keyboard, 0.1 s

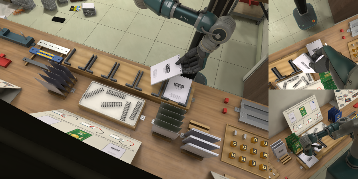R 201 609 473, -79 61 -5, 60 79 8, 1, tips 18 39 124, 22 56 125, 9 54 125, -12 52 121, -27 53 109. Base. Camera 817, 1 87 49, 100 -1 0

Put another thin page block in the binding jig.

> a8 f7 w11 k1 q7 j3 x1
